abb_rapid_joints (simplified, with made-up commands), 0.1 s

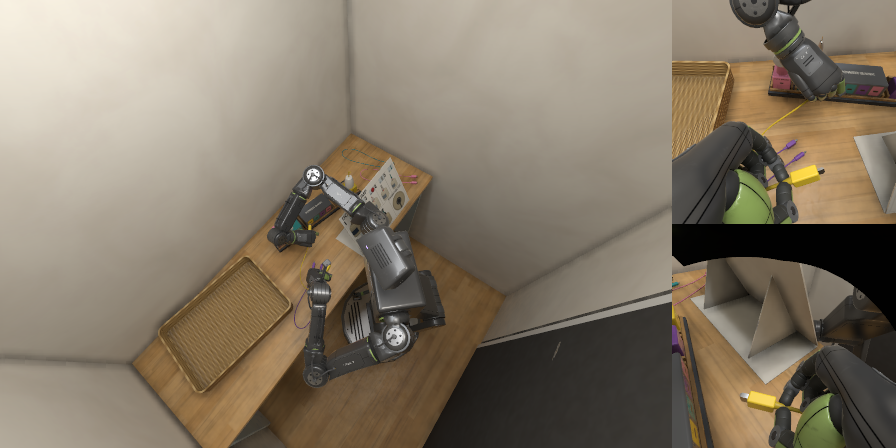R joints 111 48 -121 105 124 -109 -103, 324 -312 158, -10 -46 -88, -97 26 -3, 0, tips 18 37 106, 19 51 107, 7 45 63, -10 42 56, -22 42 51. L joints 70 14 -54 128 77 -94 83, 267 -80 242, -48 -30 -82, -79 55 26, 0, tips 17 -38 105, 19 -52 107, 7 -45 63, -10 -42 56, -22 -42 51. Torso joints 446. Base. Camera 193 316 1449, 0 -45 -89, -99 13 -7
T_ROB_R: MoveAbsJ [110.6,47.8,-121.0,104.6,123.8,-108.8,-103.5], v10, fine, tool0;
T_ROB_R: g_MoveTo 0.0;
T_ROB_R: Set_thumb [17.9,36.6,105.5];
T_ROB_R: Set_index [19.2,51.2,107.3];
T_ROB_R: Set_middle [6.5,44.7,62.8];
T_ROB_R: Set_ring [-10.0,42.5,56.2];
T_ROB_R: Set_little [-21.7,41.9,51.3];
T_ROB_L: MoveAbsJ [70.0,13.8,-53.7,127.9,76.9,-93.9,82.7], v10, fine, tool0;
T_ROB_L: g_MoveTo 0.0;
T_ROB_L: Set_thumb [17.5,-37.6,105.4];
T_ROB_L: Set_index [19.3,-51.9,107.5];
T_ROB_L: Set_middle [6.6,-44.9,63.0];
T_ROB_L: Set_ring [-10.4,-42.3,56.3];
T_ROB_L: Set_little [-22.1,-42.2,51.0];
Set_torso [446.4];
Set_base [0.0,0.0,0.0];

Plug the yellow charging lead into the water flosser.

T_ROB_R: MoveAbsJ [104.0,44.5,-123.1,105.6,115.9,-105.3,-108.7], v300, fine, tool0;
T_ROB_R: g_MoveTo 0.1;
T_ROB_R: Set_thumb [19.7,50.4,97.9];
T_ROB_R: Set_index [22.4,38.3,98.7];
T_ROB_R: Set_middle [6.5,44.7,62.7];
T_ROB_R: Set_ring [-10.4,42.0,56.7];
T_ROB_R: Set_little [-21.4,41.9,51.3];
T_ROB_L: MoveAbsJ [70.1,13.8,-53.7,127.9,77.0,-94.0,82.8], v10, fine, tool0;
T_ROB_L: Set_thumb [19.5,-51.2,97.9];
T_ROB_L: Set_index [22.0,-38.9,98.8];
T_ROB_L: Set_ring [-10.6,-42.5,56.1];
T_ROB_L: Set_little [-21.7,-42.2,50.9];
Set_base [0.0,0.2,0.0];
